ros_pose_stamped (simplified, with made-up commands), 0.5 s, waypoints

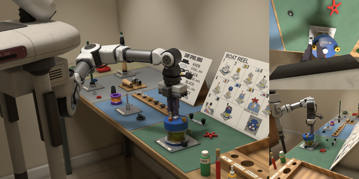R 664 -140 118, 0 0 -100, 10 -100 0, 16. Camera -443 -1269 744, 60 74 -31, 76 -65 -8
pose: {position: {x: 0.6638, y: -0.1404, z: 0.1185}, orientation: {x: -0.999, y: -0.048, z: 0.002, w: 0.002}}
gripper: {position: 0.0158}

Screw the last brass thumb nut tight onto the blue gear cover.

pose: {position: {x: 0.6623, y: -0.1398, z: 0.1174}, orientation: {x: -0.869, y: 0.494, z: 0.004, w: -0.001}}
gripper: {position: 0.0000}
